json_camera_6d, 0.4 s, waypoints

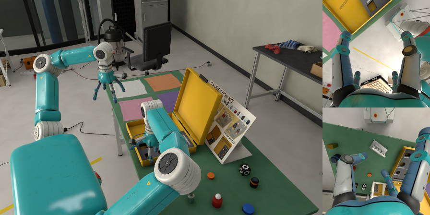R -29 187 972, 1 83 56, 23 -55 81, 47, tips 0 -35 123, 96 0 109, 0 25 124, -96 0 109. L -249 -65 1166, 1 83 56, 51 48 -72, 126, tips 0 73 123, 73 0 123, 0 -73 123, -73 0 123. Base. Camera 952, -1 -83 -56
{"right": {"position": [-0.029, 0.187, 0.972], "rotation": [-0.973, -0.121, 0.195, 0.229, -0.545, 0.806], "gripper": 0.047, "thumb": [0.000, -0.035, 0.123], "index": [0.096, 0.000, 0.109], "middle": [0.000, 0.025, 0.124], "ring": [-0.096, 0.000, 0.109]}, "left": {"position": [-0.249, -0.065, 1.166], "rotation": [0.859, -0.290, 0.422, 0.511, 0.476, -0.716], "gripper": 0.126, "thumb": [0.000, 0.073, 0.123], "index": [0.073, 0.000, 0.123], "middle": [0.000, -0.073, 0.123], "ring": [-0.073, 0.000, 0.123]}, "base": [0.000, 0.000, 0.000]}

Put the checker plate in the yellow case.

{"right": {"position": [-0.016, 0.210, 1.004], "rotation": [-0.786, -0.342, 0.516, 0.619, -0.441, 0.650], "gripper": 0.031, "thumb": [0.000, -0.023, 0.123], "index": [0.097, 0.000, 0.109], "middle": [0.000, 0.023, 0.124], "ring": [-0.097, 0.000, 0.109]}, "left": {"position": [-0.249, -0.065, 1.165], "rotation": [0.859, -0.290, 0.421, 0.512, 0.476, -0.715], "gripper": 0.126, "thumb": [0.000, 0.073, 0.123], "index": [0.073, 0.000, 0.123], "middle": [0.000, -0.073, 0.123], "ring": [-0.073, 0.000, 0.123]}, "base": [0.000, 0.000, 0.000]}
